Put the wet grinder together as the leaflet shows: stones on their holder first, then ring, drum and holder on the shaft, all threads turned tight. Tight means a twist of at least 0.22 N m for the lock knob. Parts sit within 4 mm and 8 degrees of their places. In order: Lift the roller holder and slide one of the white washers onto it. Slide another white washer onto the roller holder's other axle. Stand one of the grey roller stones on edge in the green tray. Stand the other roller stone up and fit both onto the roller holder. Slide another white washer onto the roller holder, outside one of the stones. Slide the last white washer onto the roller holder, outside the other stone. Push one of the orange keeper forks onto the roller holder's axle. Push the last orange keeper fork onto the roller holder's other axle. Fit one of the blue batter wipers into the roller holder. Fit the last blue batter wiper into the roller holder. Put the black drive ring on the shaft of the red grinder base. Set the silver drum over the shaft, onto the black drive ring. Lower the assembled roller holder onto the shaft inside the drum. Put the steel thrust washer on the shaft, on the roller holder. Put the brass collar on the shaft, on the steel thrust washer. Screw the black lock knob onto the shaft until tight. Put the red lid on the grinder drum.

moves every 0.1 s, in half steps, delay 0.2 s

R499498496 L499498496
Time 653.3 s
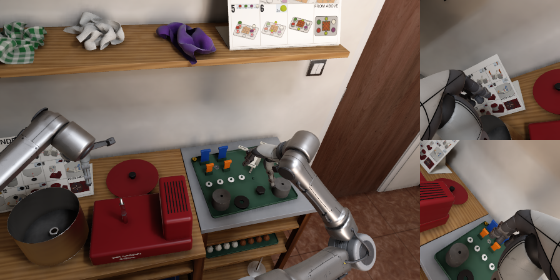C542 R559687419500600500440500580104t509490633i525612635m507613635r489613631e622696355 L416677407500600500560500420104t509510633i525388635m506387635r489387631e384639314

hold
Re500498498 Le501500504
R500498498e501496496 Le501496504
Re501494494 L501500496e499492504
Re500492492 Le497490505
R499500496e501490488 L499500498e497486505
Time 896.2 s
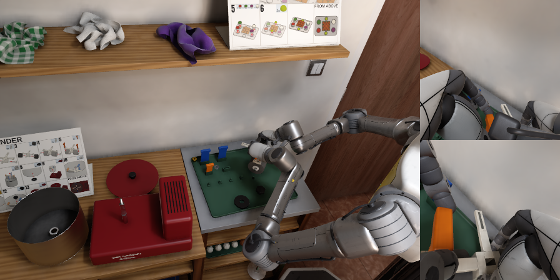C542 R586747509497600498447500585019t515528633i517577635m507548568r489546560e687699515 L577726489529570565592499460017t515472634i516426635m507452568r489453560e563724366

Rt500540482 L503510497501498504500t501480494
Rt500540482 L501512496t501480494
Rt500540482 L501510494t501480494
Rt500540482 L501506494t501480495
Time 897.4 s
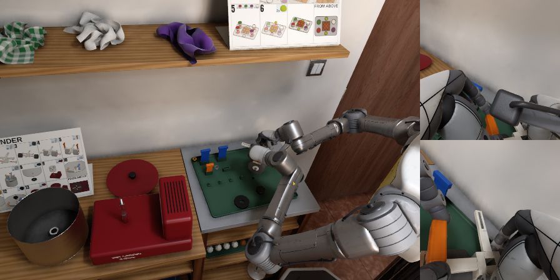C542 R586747509497600498447500585019t515528633i517577635m507548568r489546560e687699515 L577730489526571566592502461017t515472634i516426635m507452568r489453560e565726365

Rt500540482 L501516496t501480494
Rt500540482 L503532497t501480495e504504493
Rt500540482 L503542497t501480495
Rt500540482 L501542496500502500500t501480494
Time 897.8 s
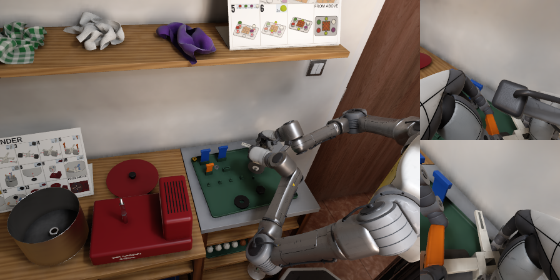C542 R586747509497600498447500585019t515528633i517577635m507548568r489546560e687699515 L577734489526571565592502461017t515472634i516426635m507452568r489453560e566726364

Rt500540482 L501536496t500485496i502515496
Rt500540482 L501522496t500495499i501505499
Rt500540482 L501510496t500501500i500499500
Rt500540482
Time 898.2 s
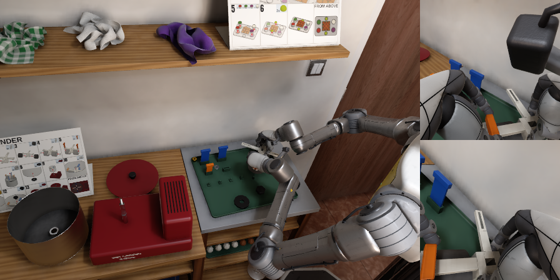C542 R586747509497600498447500585019t515528633i517577635m507548568r489546560e687699515 L577742489527571565592502460018t515473634i517425635m507452568r489453560e568729362

Rt500540482 L501500496t500501500i500499500
Rt500540482
Rt500540482 Lt500503500i500498500
Rt500540482 Lt499507500i500493500m500501504r500501503
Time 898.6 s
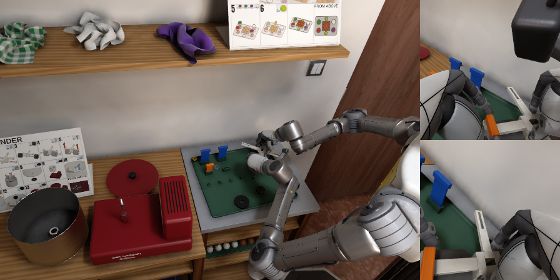C542 R586747509497600498447500585019t515528633i517577635m507548568r489546560e687699515 L577743489527571565592502460021t514474634i516423636m507452568r489453560e569729362

Rt500540482 Lt499508500i500492500m500501507r500503506
Rt500540482 Lt499505500i500495500m500502508r500503507
Rt500540482 Lm500500507r500502507
Rt500540482 L501494496m500500505
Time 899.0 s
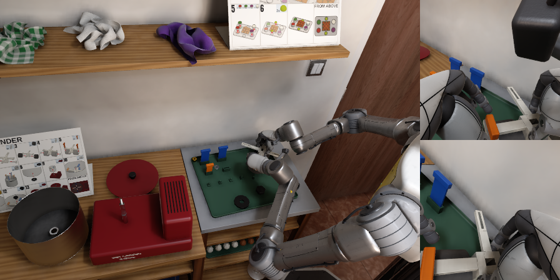C542 R586747509497600498447500585019t515528633i517577635m507548568r489546560e687699515 L577743489527571565592502460031t513482634i516416636m507453574r489456566e569729362

Rt500540482 L500486492r500500503
Rt500540482 L495476486500498500500m500500502
Rt500540482 L487466480500496502500r500500501e480488497
Rt500540482 L474464473497490503500e478486496
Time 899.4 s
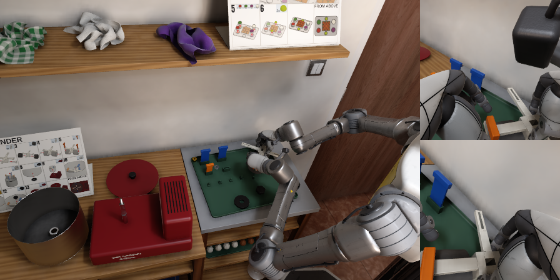C542 R586747509497600498447500585019t515528633i517577635m507548568r489546560e687699515 L576740488527571565592502461031t513482634i516416636m507453579r489456571e568728361

R501486496t500540482 L453474467495480505500e486490497
R501484496t500540482 L432488466493470504500e494496499
R501478496500498500500t500540482 L413502469491462504500e499498506
R501472496500490500500t500540482 L399512474491456502500e500498515
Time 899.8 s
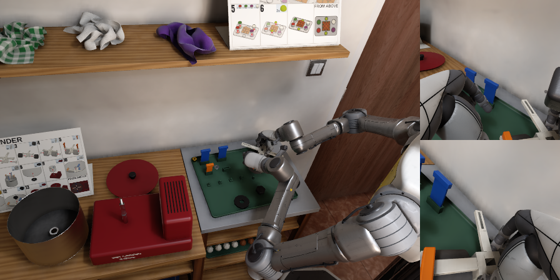C542 R586747508497600498447500585019t515528633i517577635m507548568r489546560e687699515 L564736481513575565597503477031t513482634i516416636m507453580r489456571e565727360

R500468498502476500500t500540482 L393518481492454500500e500496523
R501470496502462500500t500540482 L390522486492454500500e500492531
R500476494500450502500t500540482 L391524491492456498500e498488539
R500480494500442502500t500540482 L403524492493460496500
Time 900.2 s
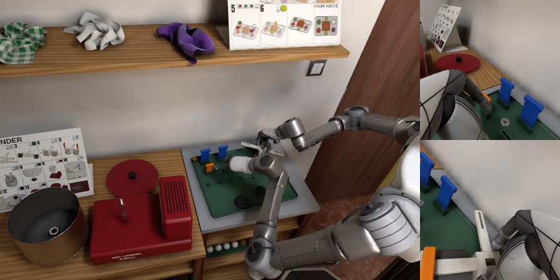C542 R586744508497600498434500575019t515528633i517577635m507548568r489546560e690694517 L543740478495578562600502505031t513482634i516416636m507453580r489456571e565726363

R498482493500440502500t500540482 L425518493494466499500
R498480491498440501500t505541482 L452512496496476499500
R498482491498440501500t505541482e511448521 L478506496498486500500
R498482491500442502500t505541482e501444521 L493500496
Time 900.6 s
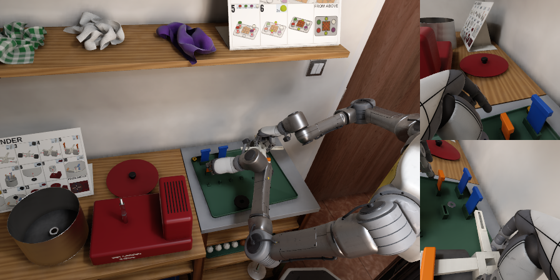C542 R585742507499600496406500535019t515528633i517577635m507548568r489546560e696686522 L525745477483581556596500530031t513482634i516416636m507453580r489456571e565724370

R496484491500444502500t505541482e491440520
R496486493498446501500t505541482e481440518
R496484493498450501500t505541482e478442515
R496484493498454501500t505541482e472446511
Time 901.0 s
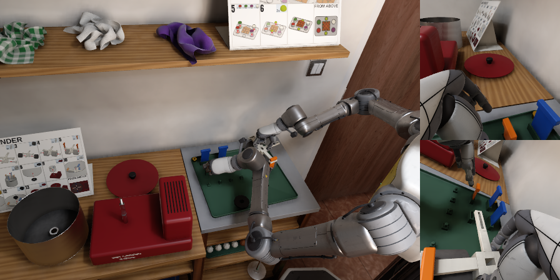C542 R584742506500600496400500499018t515528633i517577635m507548568r489546560e695675526 L524745477482581556595500531031t513482634i516416636m507453580r489456571e565724371

R498484493500456502500t505540482e469448509
R498486493500458502500t505540482e464454505
R498488493500460500500t505541482e458466502
R498488491498460500500t505541482e461482498
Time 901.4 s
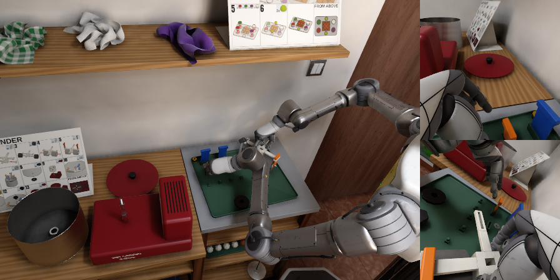C542 R584742505501600496407499463019t515528633i517577635m507548568r489546560e690665527 L524745477482581556595500531031t513482634i516416636m507453580r489456571e565724371

R498488491498460500500t505540482e460496496
R496486491500458500500t505540482e463508493
R496488491500456500500t505540482e459516490
R498488491498452500500t505541482e450516487
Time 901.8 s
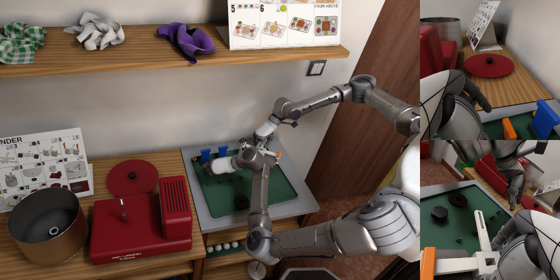C542 R583742504502600496423499436018t515528633i517577635m507548568r489546560e684664527 L524745477482581556595500531031t513482634i516416636m507453580r489456571e565724371

R498492491498448500500t505540482e446516484
R498494491500448500500t505541482e438516482
R498498491500454500500t505541482e441516481
R500500494500464498500t505541482e451514481
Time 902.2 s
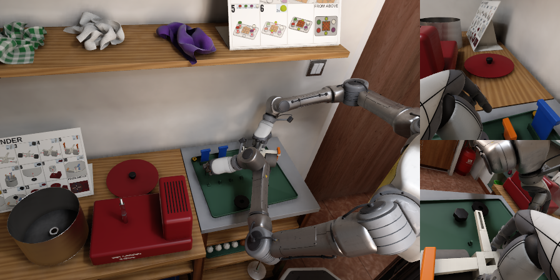C542 R582744503503600496452498413018t515528633i517577635m507548568r489546560e675668524 L524745477482581555595500531031t513482634i516416636m507453580r489456571e565724371

R501502494500478498500t505541482
R501504494500490498500t505540482 L503496497
R503502497500496500500t505540482
R503498497t505540482
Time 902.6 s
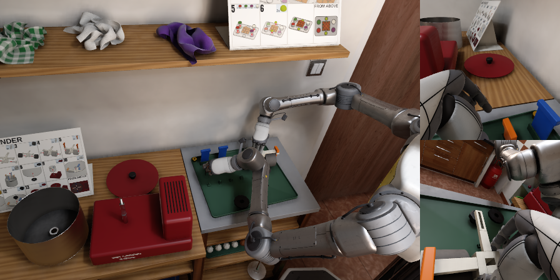C542 R582747503504600497465498406018t515528633i517577635m507548568r489546560e669671521 L524745477482581556595500531031t513482634i516416636m507453580r489456571e565724371

Rt505540482
R501490496t505540482
Rt505540482
Rt505541482
